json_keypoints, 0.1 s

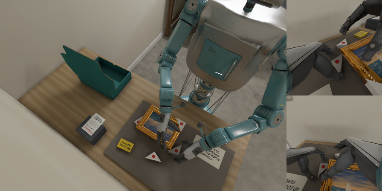R 588 74 127, 5 67 -74, 100 0 7, 96, tips 15 -12 123, 21 106 124, 4 107 125. L 580 134 54, 4 -50 -86, -100 -9 0, 78, tips 15 0 124, 22 -93 125, 4 -94 125. Base. Camera 850 139 922, -38 -37 -85, -68 73 -1
{"right": {"points": [581.2, -6.4, 216.5, 529.7, 73.5, 123.1, 645.4, 73.7, 131.5], "thumb": [15.4, -11.9, 123.0], "index": [21.3, 105.6, 124.0], "middle": [4.3, 106.5, 125.5]}, "left": {"points": [574.5, 194.0, 157.7, 530.6, 129.4, 54.2, 628.5, 138.0, 53.9], "thumb": [14.8, -0.2, 124.0], "index": [21.5, -93.3, 125.5], "middle": [4.2, -93.7, 124.9]}, "base": [0.0, 0.0, 0.000]}

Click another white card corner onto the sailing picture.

{"right": {"points": [581.0, -6.1, 216.8, 529.5, 73.8, 123.3, 645.2, 74.0, 131.7], "thumb": [14.7, -12.3, 123.4], "index": [21.2, 105.6, 123.9], "middle": [4.3, 106.8, 125.5]}, "left": {"points": [574.7, 193.7, 143.6, 530.8, 129.1, 40.1, 628.8, 137.7, 39.8], "thumb": [14.8, -0.1, 124.0], "index": [21.5, -93.5, 125.4]}}
